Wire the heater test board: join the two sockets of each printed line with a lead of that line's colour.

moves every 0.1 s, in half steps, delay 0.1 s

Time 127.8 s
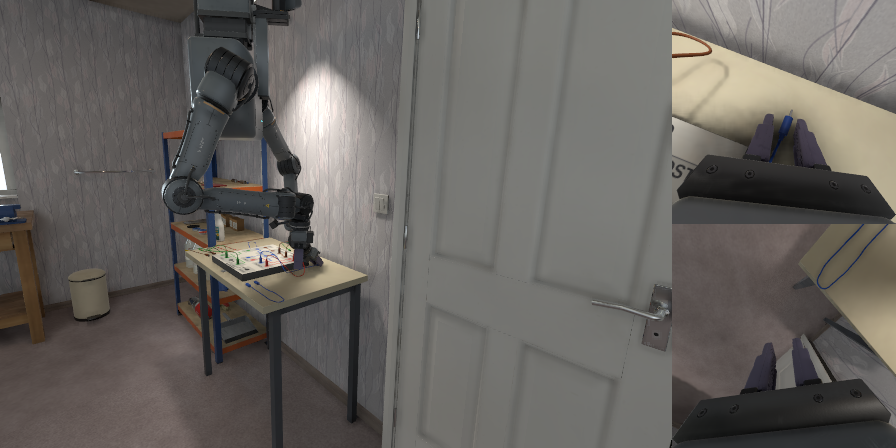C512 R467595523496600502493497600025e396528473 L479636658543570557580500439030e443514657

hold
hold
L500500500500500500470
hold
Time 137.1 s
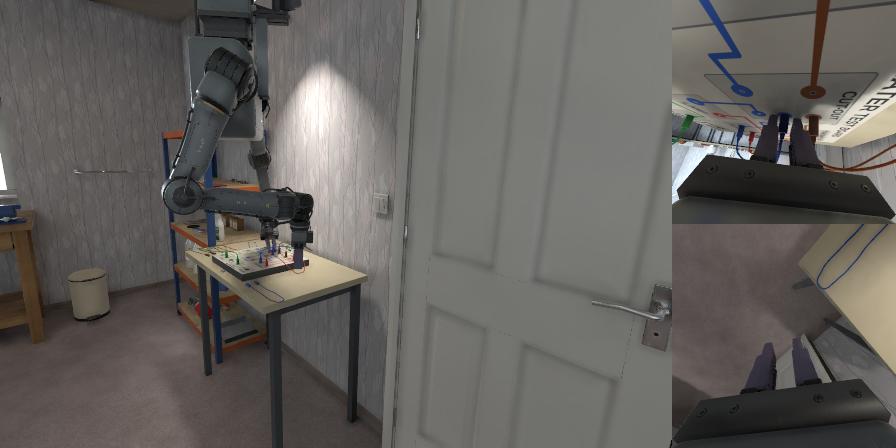C512 R467595523496600502493497600025e396528473 L418626675527572436592500539026e404506672

hold
hold
Le494492506
hold
hold
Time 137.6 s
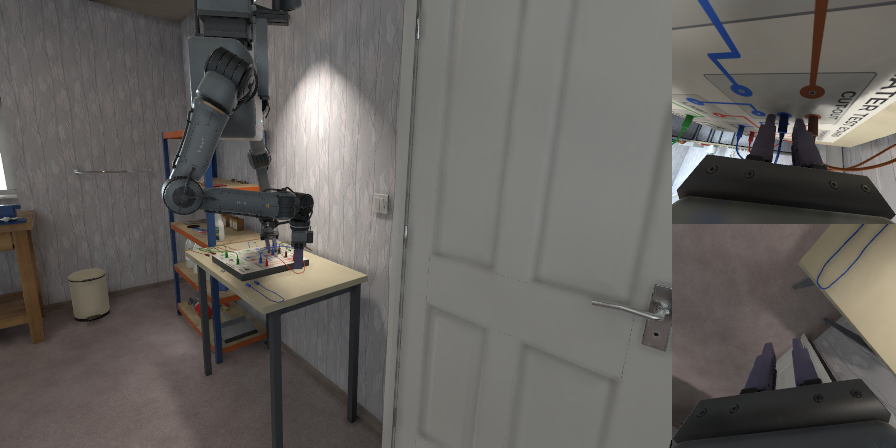C512 R467595523496600502493497600025e396528473 L418626675527572436592500539026e404506672

R504504486504508498500 L496476509
R507508467507522496500 L491442521
R502510444508532494500 L491418525e467400561
R500512423507536492500 L501412511501500497500e474392557
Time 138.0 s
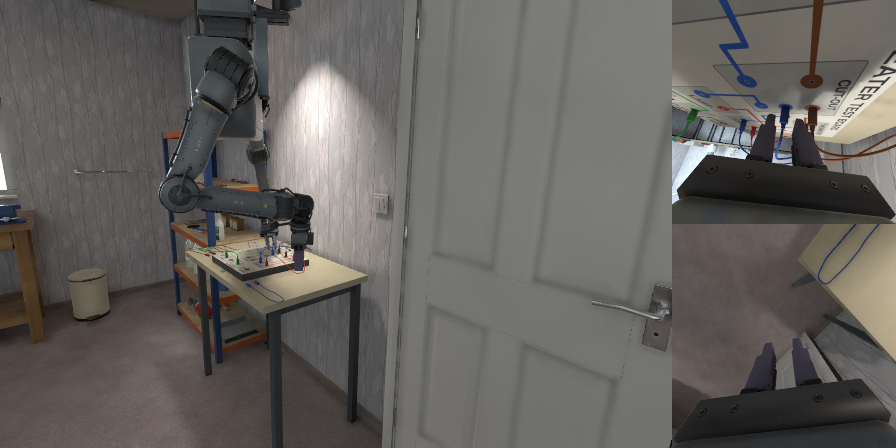C512 R468596520497600505501495600025e392527474 L417620677527572436592500539026e400498678

R498512411504534491500 L526436473500500491500
R492510409500530491500 L555470437499502485500
R486506406495528491500 L572492414499502480500
R481504406494526492500 L576500412500500482500
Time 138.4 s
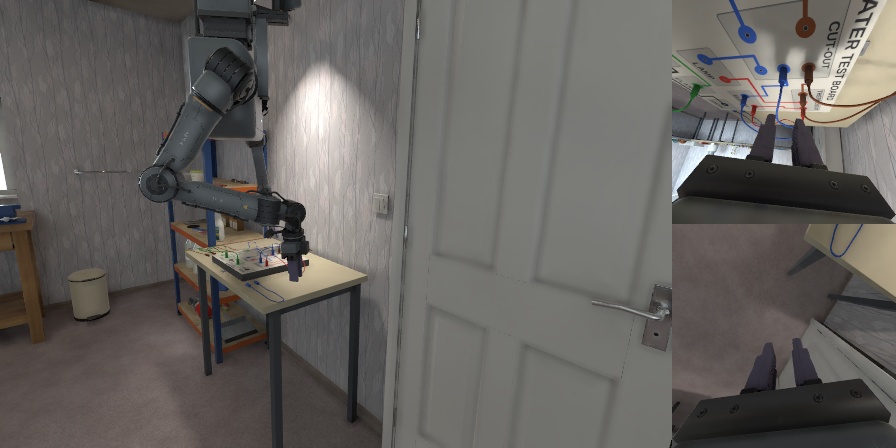C512 R467598502506599509526490596025e380520479 L422607673531571436592494538026e396480687

R479502418494522492500 L571500417500498484500
R480500433493516495500 L575500419502498483500
R487500455494510497500 L574500418502496483500
R495500482 L577500418500496484500
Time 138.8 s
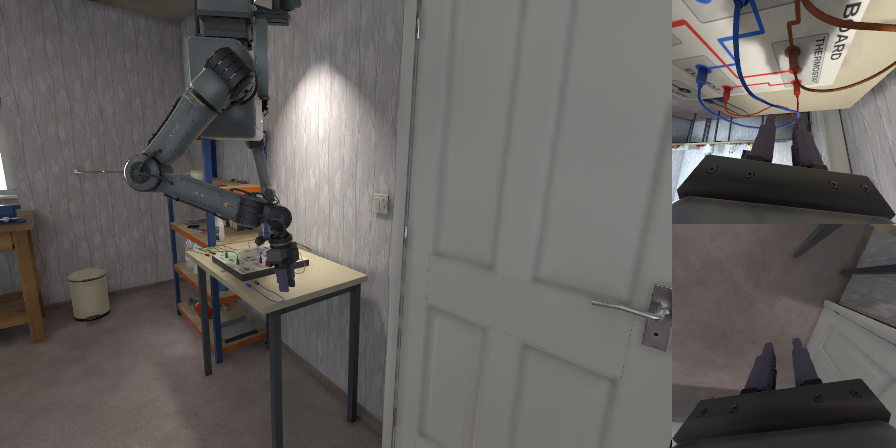C512 R463599483512599502541493591025e372515478 L439607653540566437590482539026e396482686

R499500498 L576500421500494484500
L579498422502494483500
L576498421501492486500
L578496420501490486500
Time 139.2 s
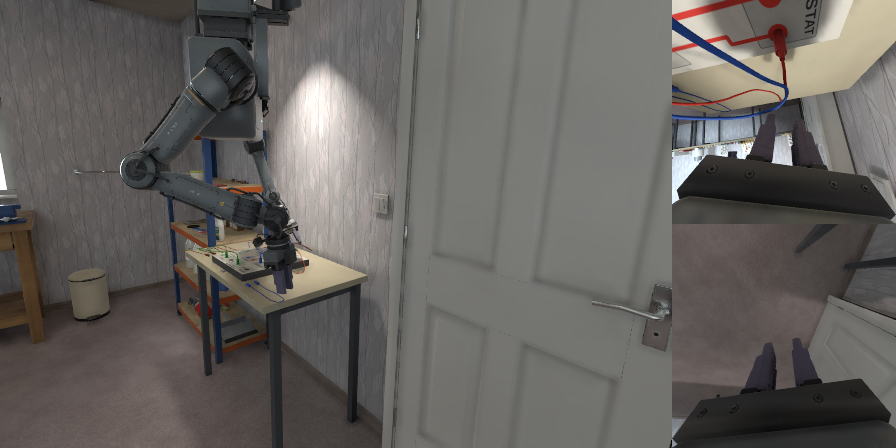C512 R462599481513599501543494590025e371514477 L457606635551561439586470542026e396489682

L577494423502490487500
L577490423501490488500
L579486424501490488500
L578482425501488488500
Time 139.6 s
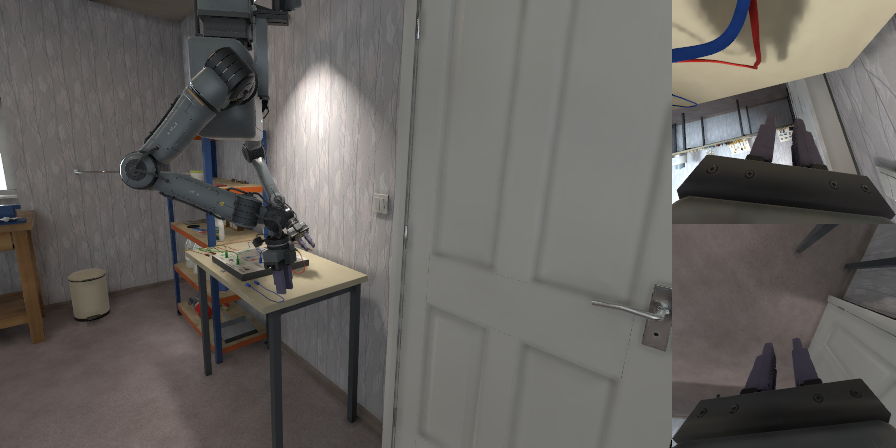C512 R462599481513599501543494590025e371514477 L472605620560557444580462547026e397500676

L576476426502486490500
L575474424500486491500
L573470425500486491500e520544457
L571468426501486493500
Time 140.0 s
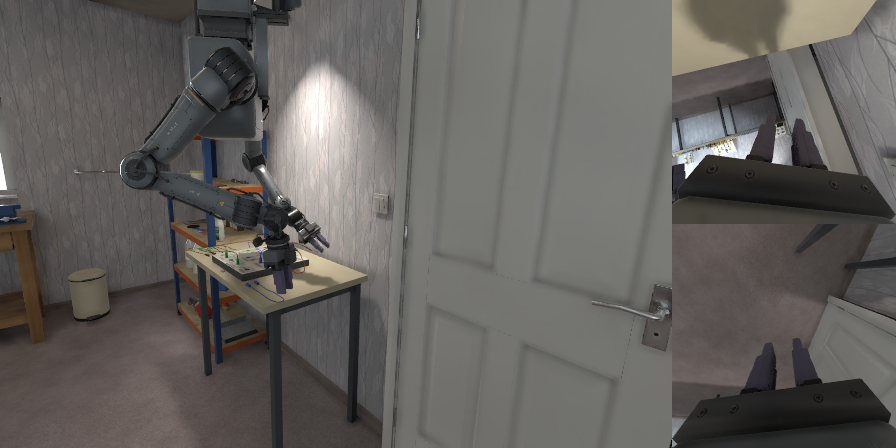C512 R462599481513599501543494590025e371514477 L491600601571551451570455555026e399511667

L570464427500486496500
L568460423498486496500
L563458423499486498500
L559456423498486501500
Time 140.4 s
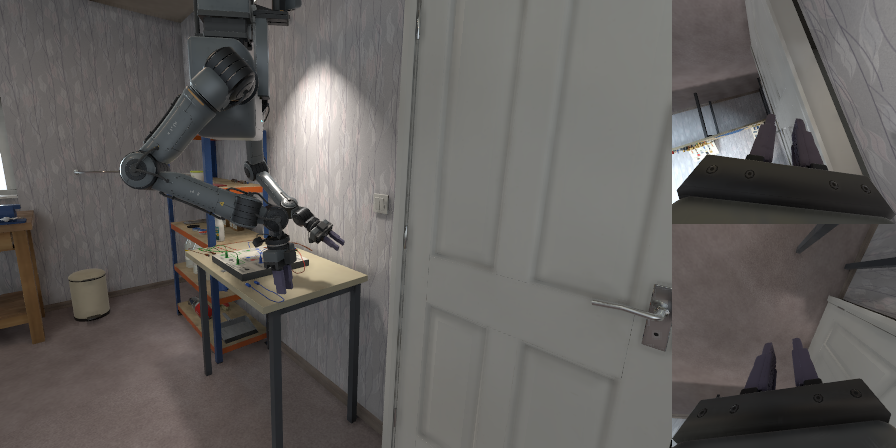C512 R462599481513599501543494590025e371513477 L505593586577548458563453562026e404520656

L555452421498488501500
L552452418499490503500
L543452416498492505500
L538450414498494508500
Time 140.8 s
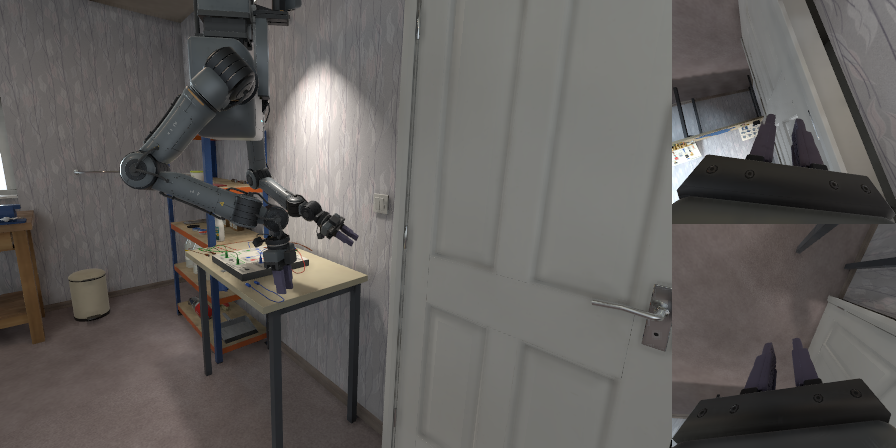C512 R462599481513599501543494590025e371513477 L520582566581548466556454569026e410528641

L532448411500498509500
L524448408500502509500
L515452404501506511500
L507456403502510512500
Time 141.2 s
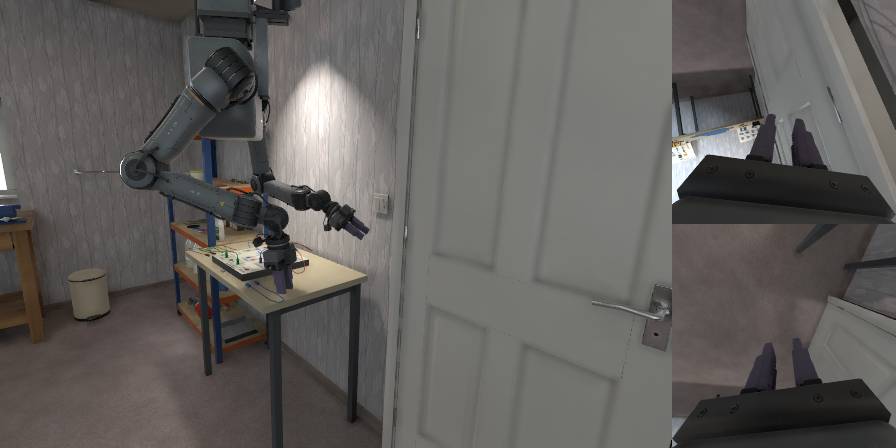C512 R462599481513599501543494590025e371513477 L527570546578553467558459570026e419533625

L497464397504514512500
L488476393507520512500
L477492392508526511500
L469504394510530510500
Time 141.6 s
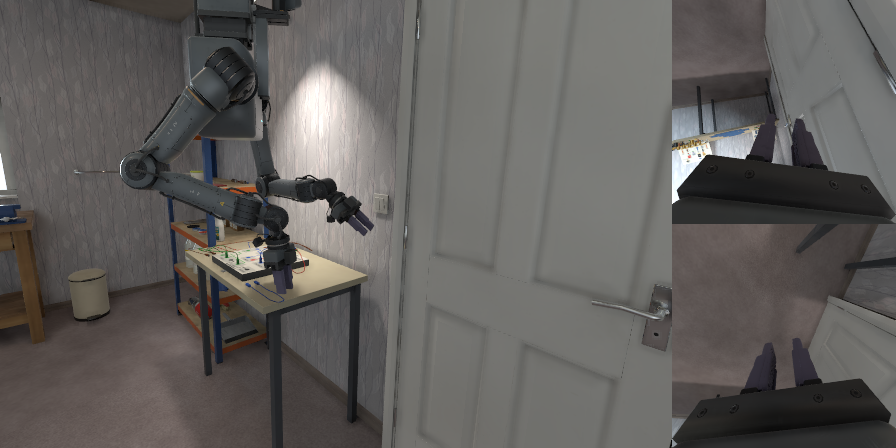C512 R462599481513599501543494590025e371513477 L527563526570560462567462564026e428533611

L456516396514536509500
L449522400516540505500e531488456
L445520414518542504500e533488464
L447510431517540502500
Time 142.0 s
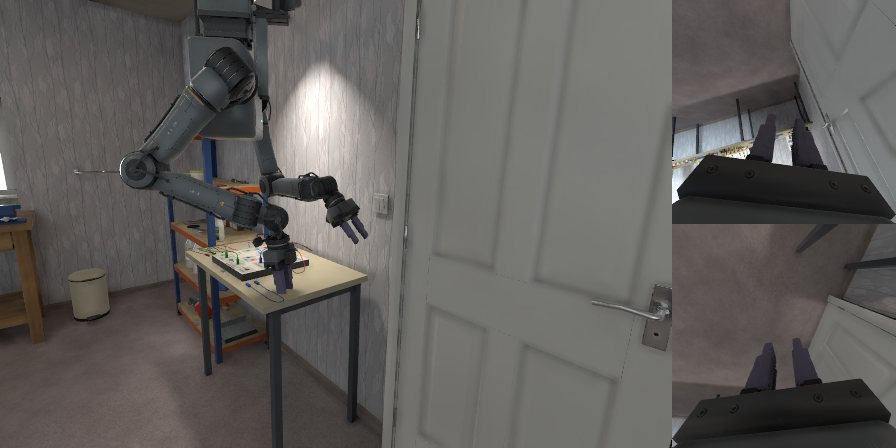C512 R462599481513599501543494590025e371513477 L519565502555569452583462541026e435531599

L463504456512528501500
L484502483
hold
hold
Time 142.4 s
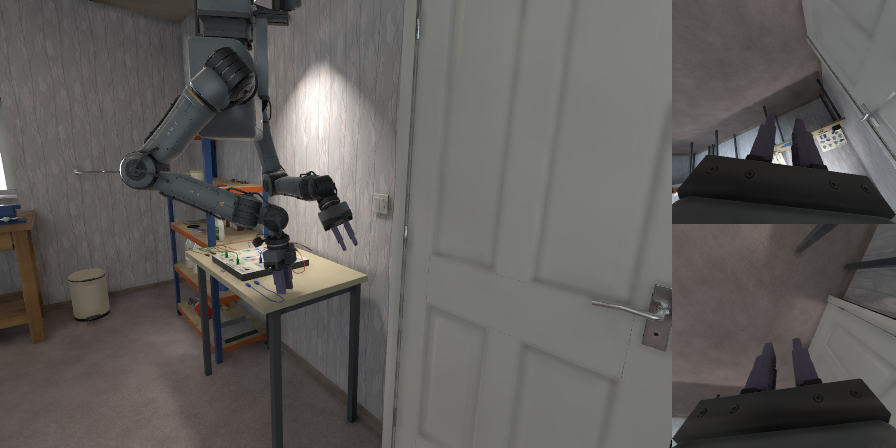C512 R462599481513599501543494590025e371514477 L510567489542575448590460515026e438530594

hold
hold
R500498500e501498497 L500496500
R500486500e501488497 L500486500e500486500
R500474500e502474499 L499474498e500472500
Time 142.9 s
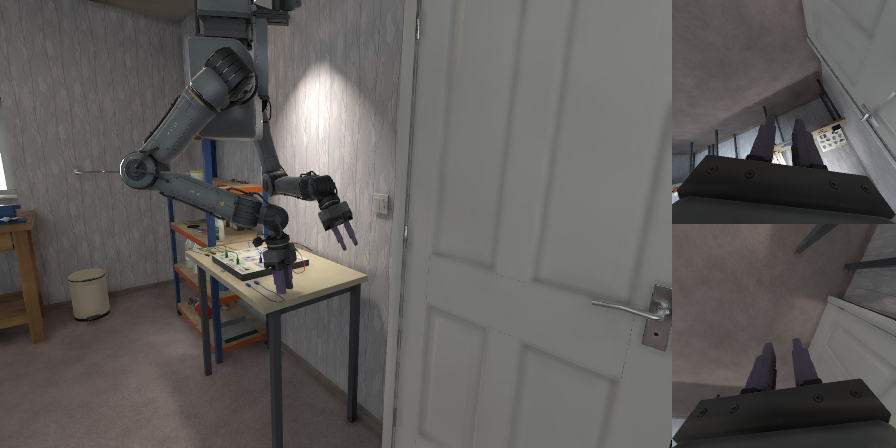C512 R462599481513599501543494590025e371513477 L510566489542575448590460515026e438530594

R500470500e500468500 L500470500e500468500
R500478500e502476499 L500478500e500476500
Re502490499
hold
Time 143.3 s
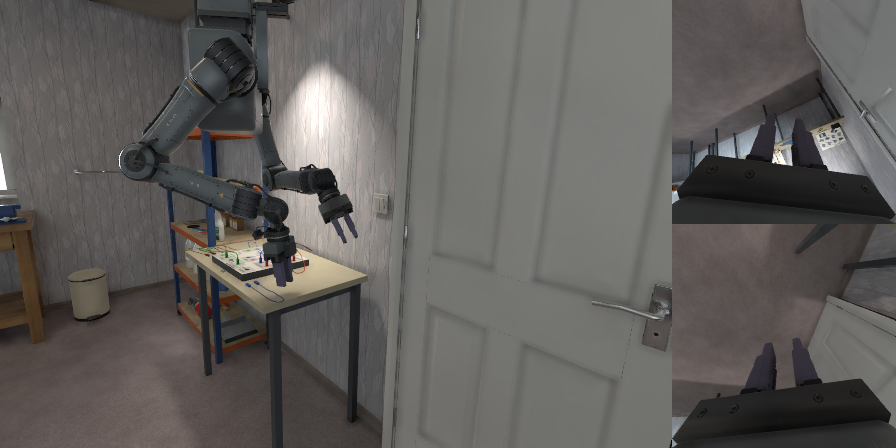C512 R462593481513599501543494590025e371508477 L510561489542575448590460515026e438524594

hold
hold
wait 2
Le519496510
Le535492520
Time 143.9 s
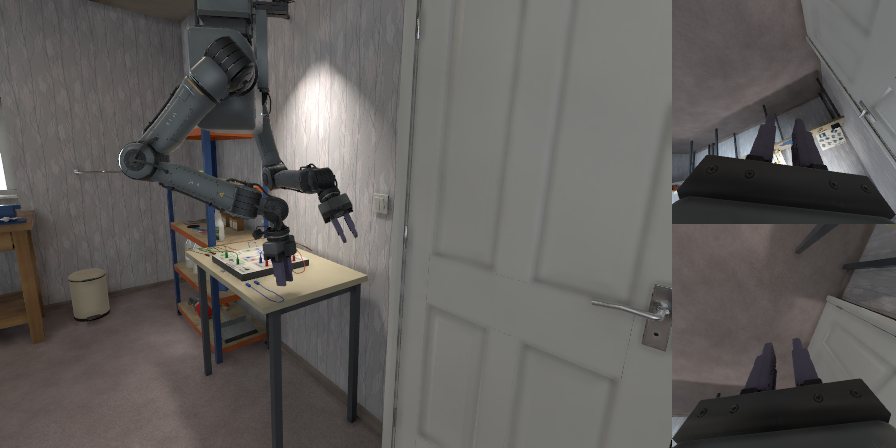C512 R462593481513599501543494590025e371507477 L510561489542575448590460515026e438524594

Le541490521
hold
hold
hold
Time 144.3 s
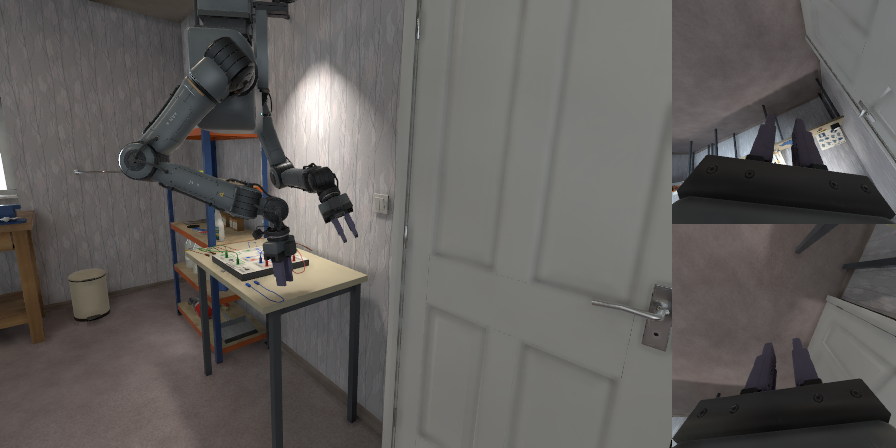C512 R462593481513599501543494590025e371508477 L510561489542574448590460516026e445522598

hold
hold
B505500502
B516499507
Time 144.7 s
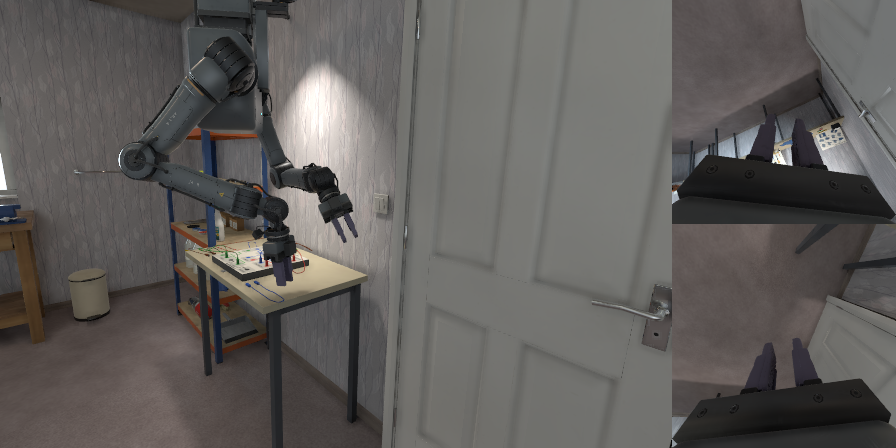C512 R462593481513599501543494590025e371508477 L510561489542575448590460515026e445522598

B526498512
B527498513
B516499508
L496502500
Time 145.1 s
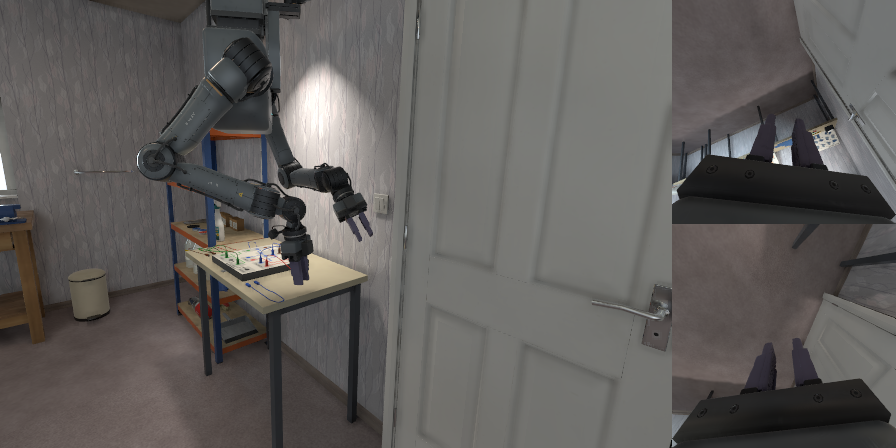C512 R475593483513599501540494592025e383508476 L523560493544574450590460518026e452522599

hold
hold
hold
hold
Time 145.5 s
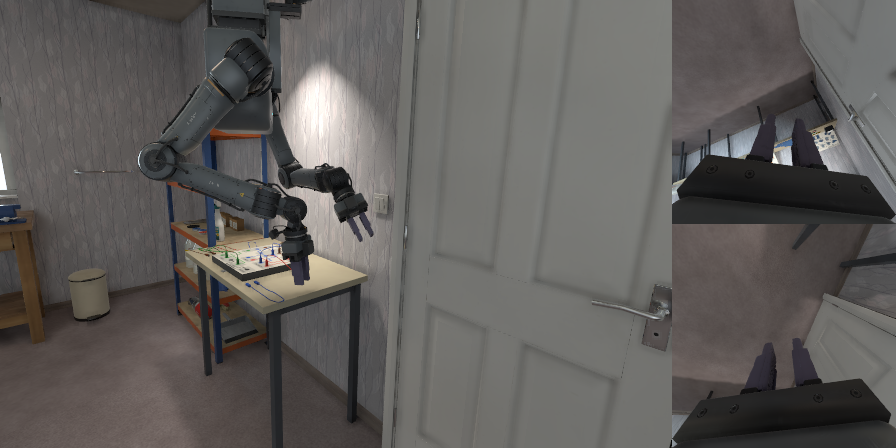C512 R474593483513599501540494591025e384508476 L522561493544575449590460518026e453522599

R499504465491496504500 L473482495503486510500
R499510429482492509500 L446468495505472520500
R499508402477490511500 L431484505511466526500
R500506395474490515500 L427512529516462532500
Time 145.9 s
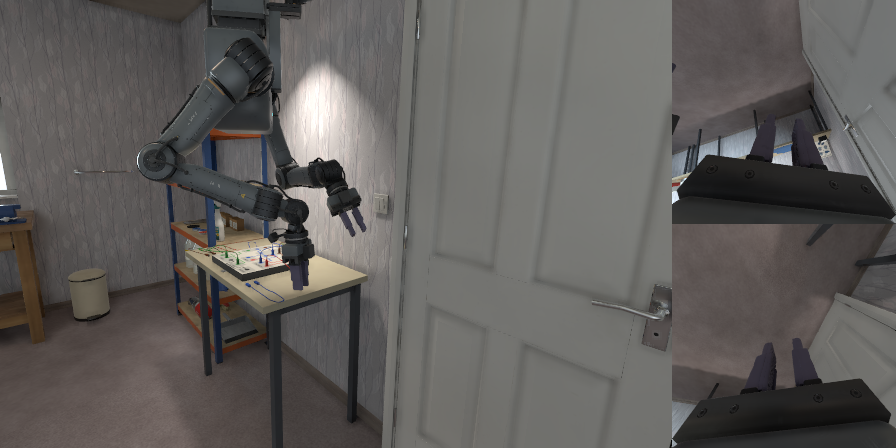C512 R474594473508599493536504593025e385508471 L514557493542580457590468530026e451523597

R499500394475490517500 L427542547519464533500
R499494394475490517500 L427562556519468531500
R498490405478492515500 L427572565521472530500
R499490420484494512500 L430570566521476530500
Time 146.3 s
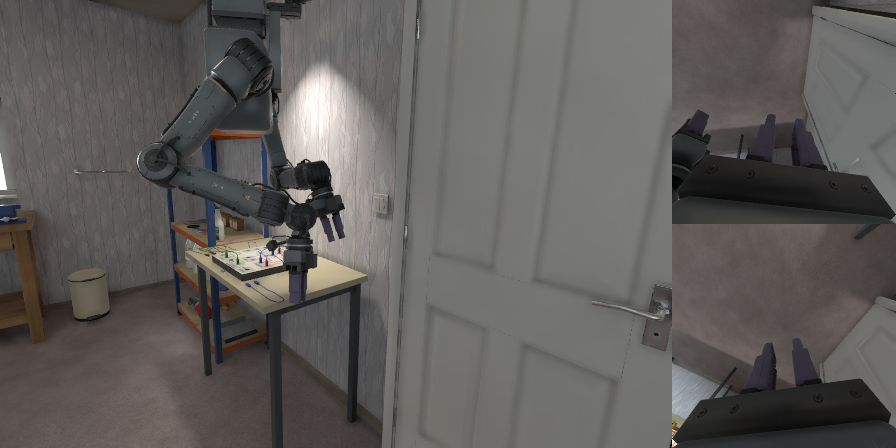C512 R474594452499597476528523593025e391509461 L500565502531592477586483548026e445525596

R499494456491498509500 L429568568519480529500
L430566570519482526500
L429562573519482526500
L428558571519482526500
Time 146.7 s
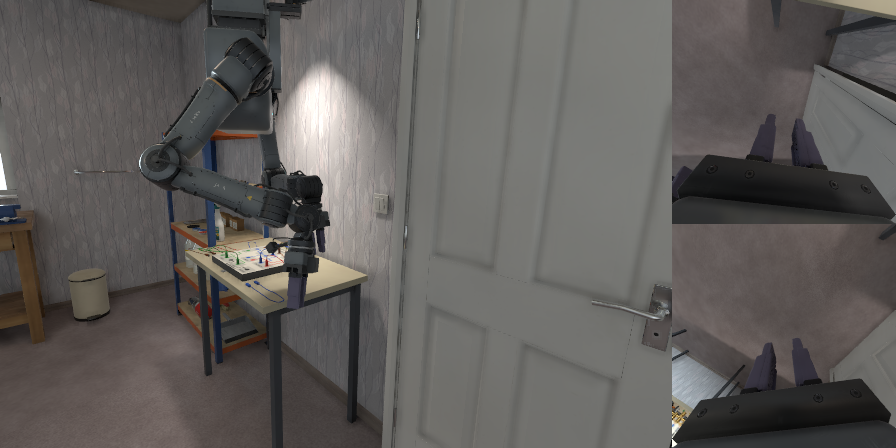C512 R474593441493595469524532592025e394510458 L482582519511599497579493561026e435527600

L426554572519486526500
L425552574519486524500
L424550573519486524500
R500500500 L424548573519488522500
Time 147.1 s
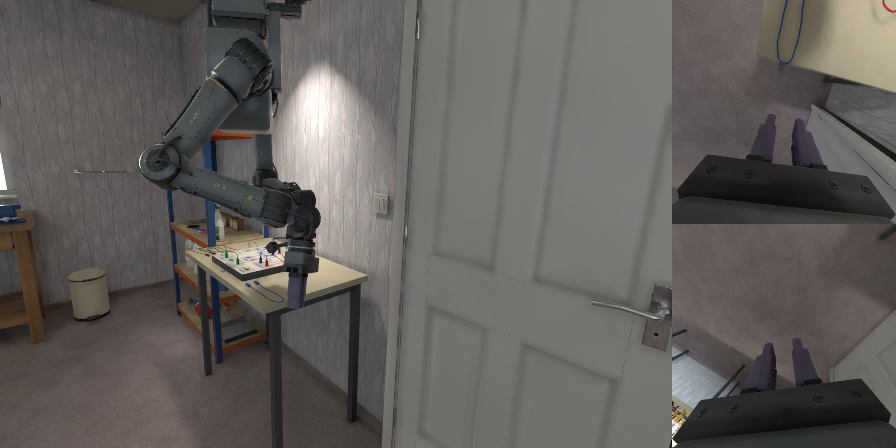C512 R474593441493595469524532592025e394510458 L465594535490599511572499570026e425529605

L425550570519490522500
L426552572518490523500
L425550570515490522500
L425550570517490521500
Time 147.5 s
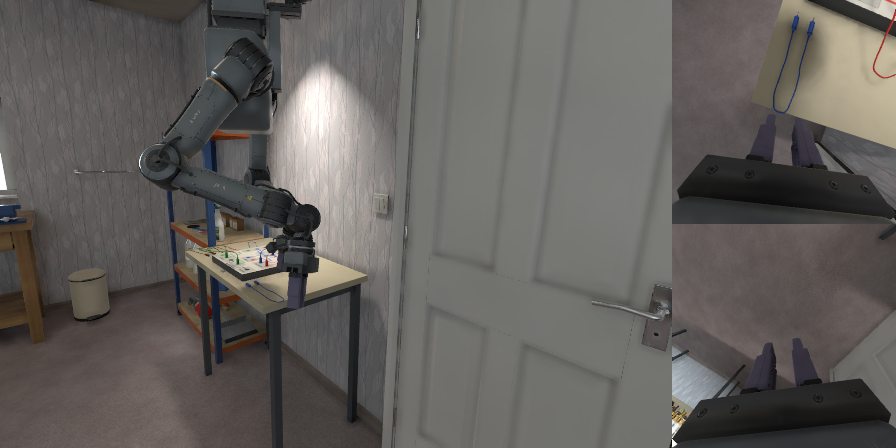C512 R474593441493595469524532592025e394510458 L451604549474594522567500575026e415529609

L425548570517490521500
L428546566516490519500
L434538561514492515500
L446528549512494514500
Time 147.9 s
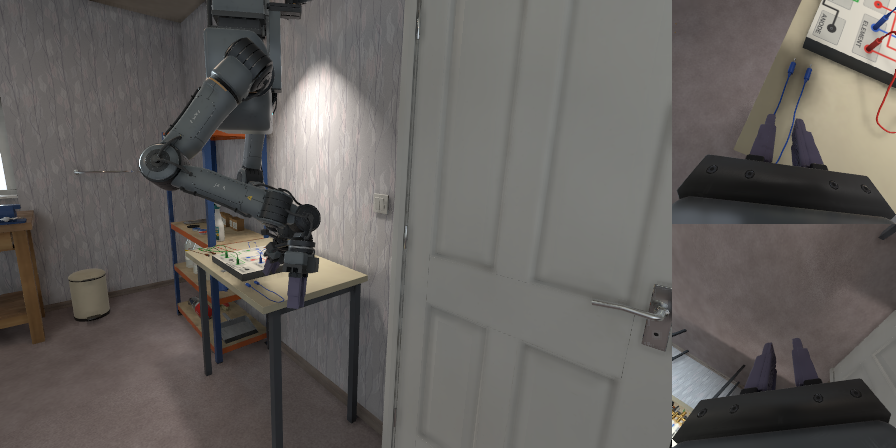C512 R474593441493595469524532592025e394510458 L432616567457584532560501580026e407528612

L462516536507496510500
L476508523505498506500
L482506518504498505500
L485506514504498505500
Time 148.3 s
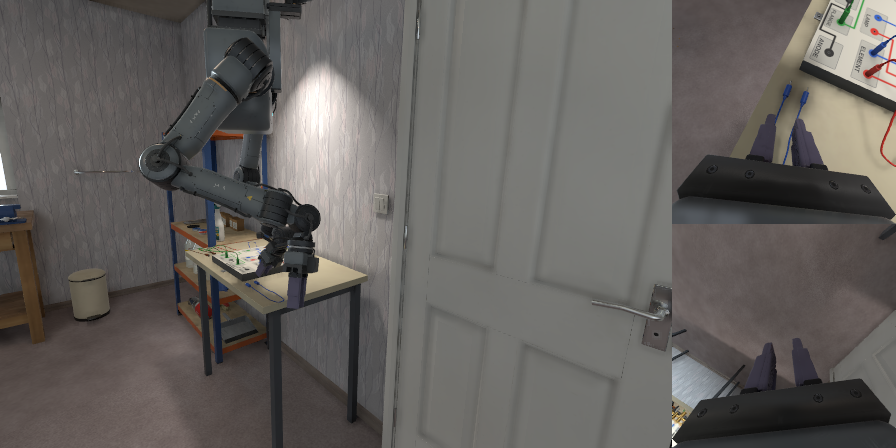C512 R474593441493595469524532592025e394510458 L424619574450579535557500582026e403527613

L483504515504498505500
L485504514502498504500
L491502509501500502500
hold
